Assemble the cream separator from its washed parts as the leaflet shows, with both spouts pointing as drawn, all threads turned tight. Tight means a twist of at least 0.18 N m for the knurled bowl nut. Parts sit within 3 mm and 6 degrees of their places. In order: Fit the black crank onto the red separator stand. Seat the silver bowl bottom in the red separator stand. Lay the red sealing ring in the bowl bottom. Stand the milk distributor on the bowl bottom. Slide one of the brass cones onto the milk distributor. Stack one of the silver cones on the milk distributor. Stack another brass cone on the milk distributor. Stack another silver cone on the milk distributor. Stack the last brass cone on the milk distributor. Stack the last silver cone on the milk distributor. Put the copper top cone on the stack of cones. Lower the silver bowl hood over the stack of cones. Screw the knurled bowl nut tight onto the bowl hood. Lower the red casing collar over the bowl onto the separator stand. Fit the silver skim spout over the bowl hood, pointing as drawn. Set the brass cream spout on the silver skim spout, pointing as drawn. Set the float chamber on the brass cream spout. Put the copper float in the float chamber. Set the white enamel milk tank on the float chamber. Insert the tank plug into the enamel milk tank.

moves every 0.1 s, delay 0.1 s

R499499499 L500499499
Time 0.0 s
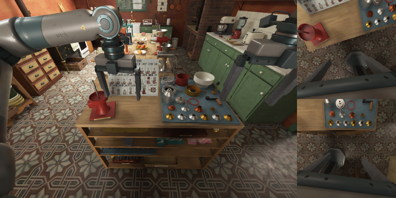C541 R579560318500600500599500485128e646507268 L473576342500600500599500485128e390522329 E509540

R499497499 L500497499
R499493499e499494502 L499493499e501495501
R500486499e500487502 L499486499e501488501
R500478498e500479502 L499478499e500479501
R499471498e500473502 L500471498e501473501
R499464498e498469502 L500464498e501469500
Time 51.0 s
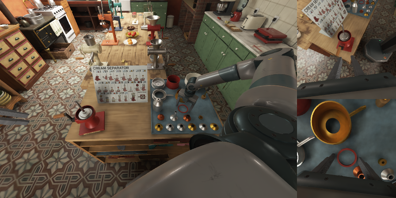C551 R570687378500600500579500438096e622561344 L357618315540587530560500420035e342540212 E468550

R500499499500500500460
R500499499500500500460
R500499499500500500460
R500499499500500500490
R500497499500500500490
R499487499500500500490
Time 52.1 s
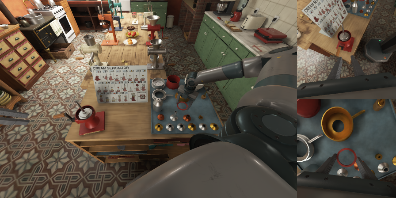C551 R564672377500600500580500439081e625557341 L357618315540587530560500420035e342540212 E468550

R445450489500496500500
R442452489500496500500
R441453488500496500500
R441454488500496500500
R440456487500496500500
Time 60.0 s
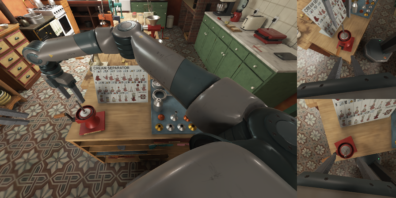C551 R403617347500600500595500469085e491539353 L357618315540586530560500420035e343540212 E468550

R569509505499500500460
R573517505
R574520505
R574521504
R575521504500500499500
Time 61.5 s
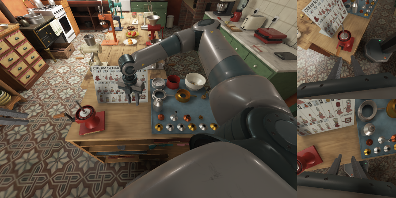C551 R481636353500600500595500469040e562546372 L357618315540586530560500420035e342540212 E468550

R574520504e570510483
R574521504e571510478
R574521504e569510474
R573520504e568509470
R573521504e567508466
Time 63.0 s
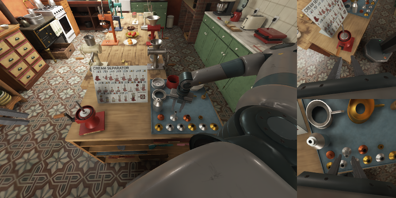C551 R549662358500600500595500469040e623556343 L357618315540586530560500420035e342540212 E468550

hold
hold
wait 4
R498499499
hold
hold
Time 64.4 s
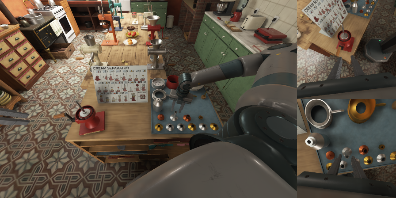C551 R549665358500600500595500469040e623556344 L357618315540586530560500420035e342540212 E468550

R500525499e488507510
R501518499e490504508
R501511499
hold
R500502499
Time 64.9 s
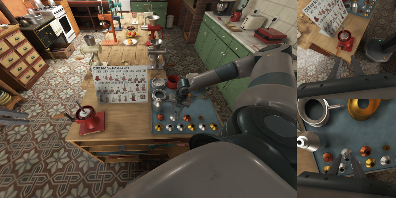C551 R549673358500600500595500469040e619559346 L357618315540586530560500420035e342540212 E468550

hold
R500500500500500500460
hold
R500499499
hold
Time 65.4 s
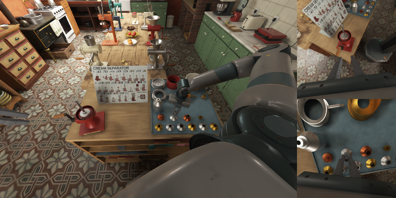C551 R549673358500600500595500469018e619559347 L357618315540586530560500420035e342540212 E468550

R500497499
R499487499
R497473499
R489457498
R478446497
R464445496
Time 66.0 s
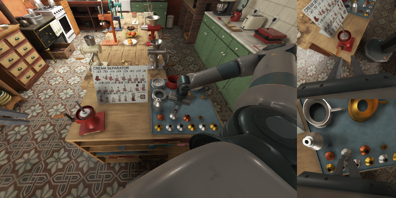C551 R546663358500600500595500468018e621556345 L357618315540587530560500420035e342540212 E468550

R451449495e468486527
R441458495e454486536
R434465495e441486541
R432470494
R431472493
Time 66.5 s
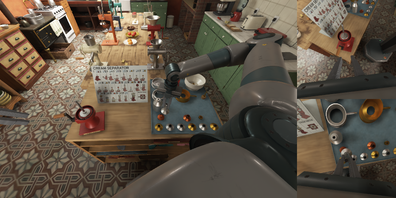C551 R527648357501600500595500469018e609552354 L357618315540587530560500420035e342540212 E468550

R431473493
R430473493
R430473494e427487525
R429473493e427484521 Le500501504
R429473494e427483517
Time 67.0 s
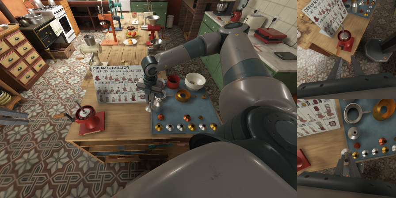C551 R500637355501600500595499469018e584547367 L357617315540587530560500420035e342540212 E468550

R430473494
R430473493
R430473493
R430473494
R430473494e430485497
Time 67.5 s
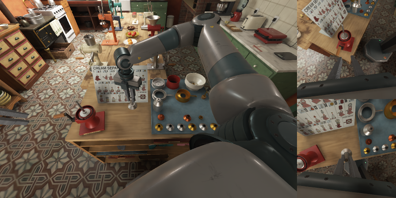C551 R473627353501600500595499469018e556541372 L357618315540586530560500420035e343540212 E468550

R430473494
R431473494
R431473494
R431473494
R431473494
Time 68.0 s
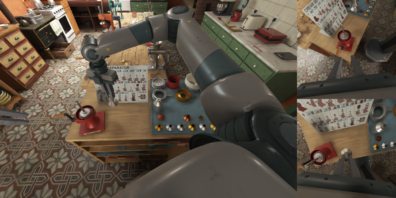C551 R446617351501600500595499469018e530536369 L357618315540586530560500420035e343540212 E468550

R431473494
R431473494
R431473494
R431473494
R434475494
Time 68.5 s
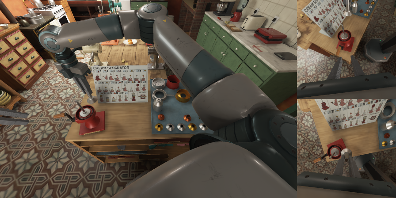C551 R419607349501600499595499469018e506533361 L357618315540586530560500420035e343540211 E468550

R443484494
R456495496
R473505498
R486509499
R496508500
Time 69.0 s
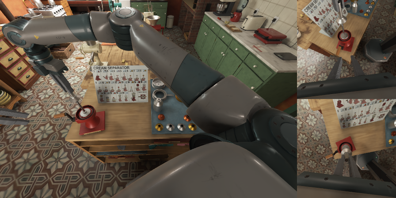C551 R400604347501600500595499469018e486533349 L357618315540586530560500420035e343540212 E468550

R500506500
hold
hold
hold
hold
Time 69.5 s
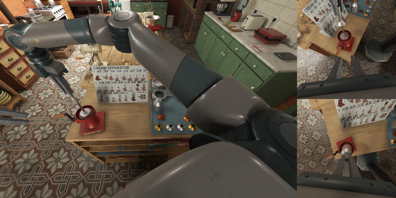C551 R399606347500600500595500469018e484535348 L357618315540586530560500420035e343540212 E468550

hold
hold
hold
R503499499
R504499499
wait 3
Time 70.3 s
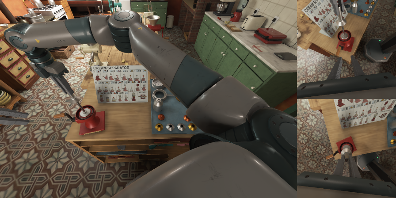C551 R399606347500600500595500469018e485535348 L357618315540586530560500420035e343540212 E468550

hold
R502505499
R502511499
R503515498
R503515499
R502519499
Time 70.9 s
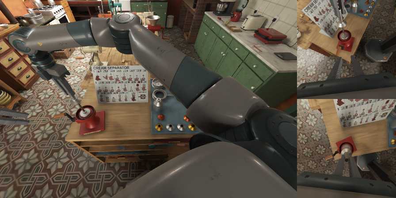C551 R399609347500600500595500469018e485536349 L357618315540586530560500420035e343540212 E468550

R502526499e494514498
R502537499
R502547499
R502553499
R502553499
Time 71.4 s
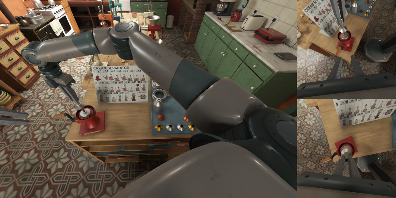C551 R399625347500600500595500469018e484544349 L357618315540586530560500420035e343540212 E468550

R502543500
R502531500
R502519500
R502510499
hold
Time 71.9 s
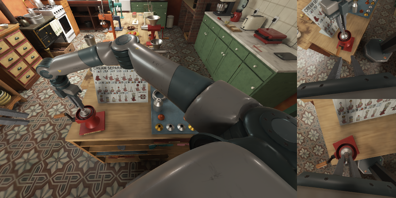C551 R400637347500600500595500469018e483552348 L357618315540586530560500420035e343540212 E468550

hold
hold
R502500500500500500522
hold
hold
hold
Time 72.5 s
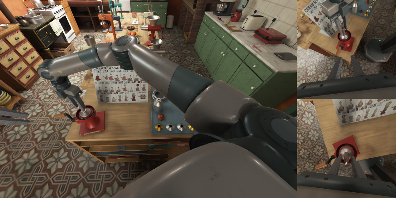C551 R400638347500600500595500469040e483552348 L357618315540586530560500420035e343540212 E468550

R502496499
R502486499
R502472499
R502454499
R504442499
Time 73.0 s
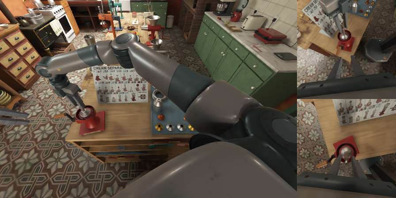C551 R400634347500600500595500469040e484551349 L357618315540586530560500420035e343540212 E468550

R512443499
R523455497500500500503
R540479497
R555500496
R565516496
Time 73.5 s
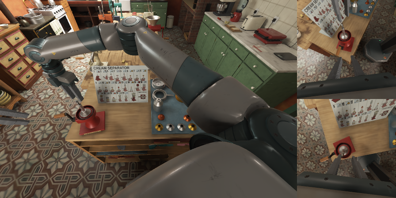C551 R407617346500600501595500469043e490539353 L357618315540586530560500420035e343540212 E468550

R570523495
R571526494e556507527
R572527493
R571527493
R572528494
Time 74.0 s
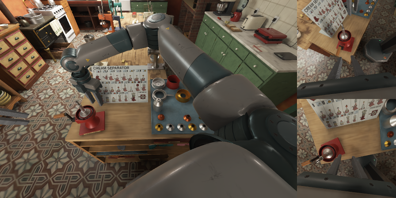C551 R435627344500600501595501469043e515541366 L357618315540586530560500420035e343540212 E468550

R572528494
R572528494
R571527494
R571527494e556512508
R571527494
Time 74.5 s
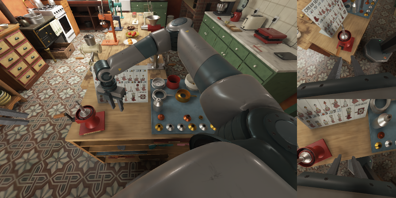C551 R461638343500600501595500469043e538546371 L357618315540586530560500420035e343540211 E468550

R571528493
R571527493
R571528494
R571527494
R571528494e564515491
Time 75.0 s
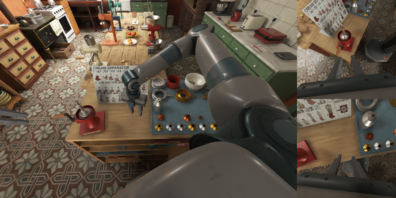C551 R485648341500600500595500469043e557550372 L357618315540586530560500420035e343540212 E468550

R571527494
R570529494
R565534494
R558540494
R541544496
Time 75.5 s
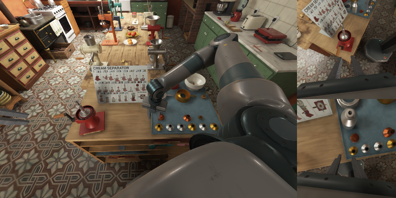C551 R511660339500600500595500469043e582557367 L357618315540586530560500420035e342540212 E468550

R525544497e512522493
R512536498e500517498
R505525499
R502514499
R501508499500500500500
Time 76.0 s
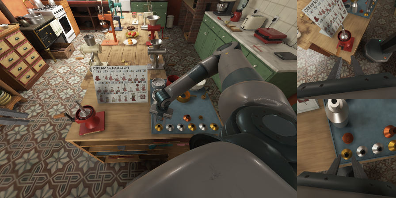C551 R520675339501600500595499469043e589566364 L357618315540586530560500420035e342540212 E468550

hold
hold
hold
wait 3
R500499499
R499499499
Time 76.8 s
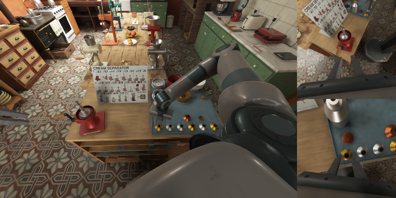C551 R520676339501600500595499469043e589566364 L357618315540586530560500420035e342540212 E468550

hold
hold
hold
hold
R501508499
R502516499
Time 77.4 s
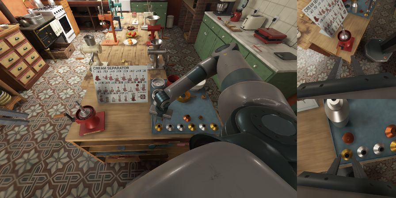C551 R519676339501600500595499469043e588566364 L357618315540586530560500420035e342540212 E468550

R502520500
R502518500
R501513500
R501508499
hold
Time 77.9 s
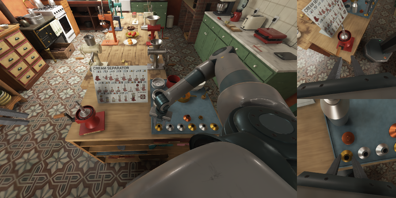C551 R520683339501600500595499469043e587570364 L357618315540586530560500420035e342540212 E468550

hold
hold
R501500499500500500460
R501499500500500500460
R501499500500500500465
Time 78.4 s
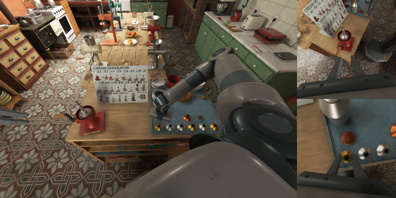C551 R520683339501600500595499469034e587571364 L357618315540586530560500420035e342540212 E468550

hold
R500497499
R499486499
R495473499
R483458501e491476508
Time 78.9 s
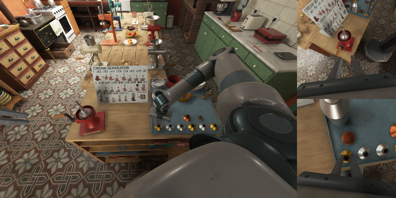C551 R519681339501600500595499469027e587570364 L357618315540586530560500420035e342540212 E468550

R470448501e477473512
R455447502e461471517
R445450503
R438454504
R435457504
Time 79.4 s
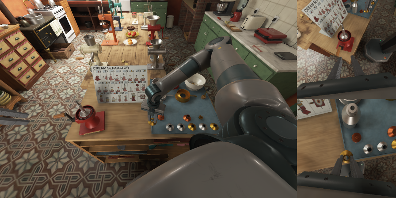C551 R505663340501600500595499469027e578561368 L357618315540586530560500420035e342540212 E468550

R435457503
R434458503e438477508
R434457503e440475506
R434458503e440474502
R434458503
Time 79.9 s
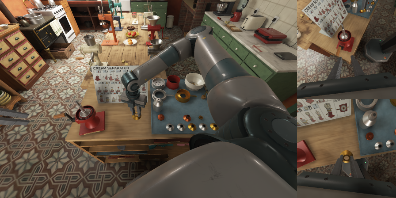C551 R477646342501600500595499469027e551550372 L357618315540586530560500420035e342540212 E468550

R435458504
R434457504
R435458504
R434459504
R433460504
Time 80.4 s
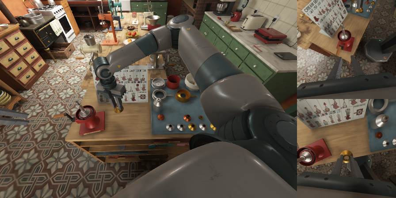C551 R452630343501600500595499469027e530541370 L357618315540586530560500420035e343540212 E468550

R432463504
R431465504e439486479
R429469504e439489476
R428473504e437493472
R427476504e436498468
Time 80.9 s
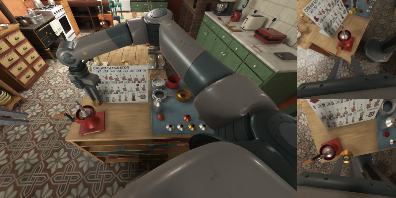C551 R425617345501600499595499469027e507536362 L357618315540586530560500420035e343540212 E468550

R429479504e435501464
R437488504e441505464
R449498503
R467507502
R482511502
